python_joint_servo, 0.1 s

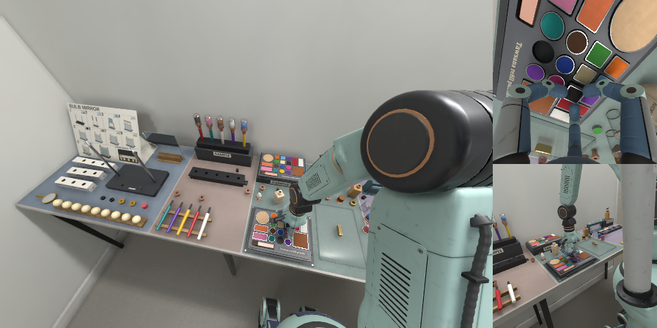R joints -15 27 130 -7 16 22, 339 98 27, 0 0 -100, 100 -2 0, 27, tips 0 -21 132, 19 11 132, -19 10 132. Torso joints 284. Base. Camera 49 224 713, 65 12 -75, 18 -98 0
arm.servo_j([-0.264, 0.473, 2.261, -0.119, 0.287, 0.391])
arm.gripper.move(0.027)
arm.move_thumb(0.000, -0.021, 0.132)
arm.move_index(0.019, 0.011, 0.132)
arm.move_middle(-0.019, 0.010, 0.132)
torso.move(0.284)
base.move(0.000, 0.000, 0.000)

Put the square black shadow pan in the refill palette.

arm.servo_j([-0.260, 0.492, 2.260, -0.125, 0.269, 0.394])
arm.gripper.move(0.012)
arm.move_thumb(0.000, -0.019, 0.131)
arm.move_index(0.015, 0.009, 0.130)
arm.move_middle(-0.015, 0.009, 0.130)
